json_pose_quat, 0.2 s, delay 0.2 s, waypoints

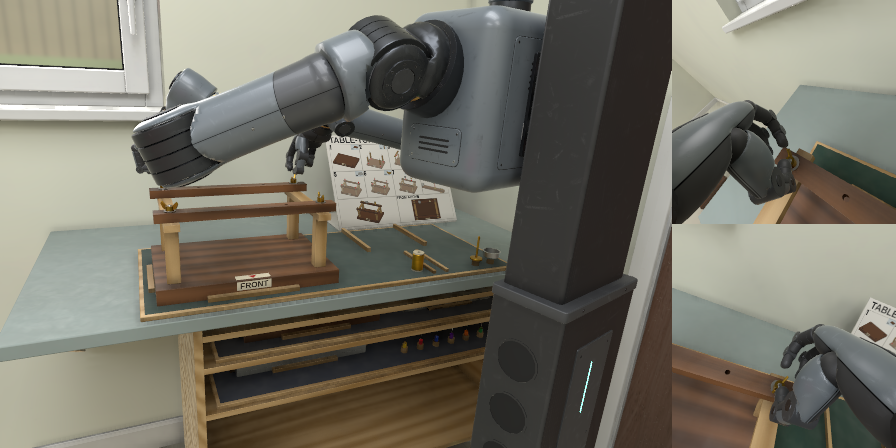R 550 66 209, 8 27 -96, 92 -39 -3, 14, tips 17 25 108, 26 68 109, 6 44 75, -13 40 66. L 623 360 209, 12 -13 -98, -73 -68 0, 6, tips 17 -30 108, 25 -62 109, 6 -44 75, -13 -40 66. Base. Camera -419 670 432, 76 -58 -29, -60 -80 4
{"right": {"position": [0.550, 0.066, 0.209], "rotation": [0.092, -0.828, -0.543, -0.108], "gripper": 0.014, "thumb": [0.017, 0.025, 0.108], "index": [0.026, 0.068, 0.109], "middle": [0.006, 0.044, 0.075], "ring": [-0.013, 0.040, 0.066]}, "left": {"position": [0.623, 0.360, 0.209], "rotation": [0.037, 0.913, -0.398, 0.081], "gripper": 0.006, "thumb": [0.017, -0.030, 0.108], "index": [0.025, -0.062, 0.109], "middle": [0.006, -0.044, 0.075], "ring": [-0.013, -0.040, 0.066]}, "base": [0.000, 0.000, 0.000]}

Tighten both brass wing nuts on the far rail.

{"right": {"position": [0.550, 0.066, 0.208], "ring": [-0.013, 0.041, 0.066]}, "left": {"position": [0.623, 0.357, 0.206], "rotation": [0.031, 0.986, -0.030, 0.162], "thumb": [0.017, -0.031, 0.108], "ring": [-0.013, -0.040, 0.067]}}
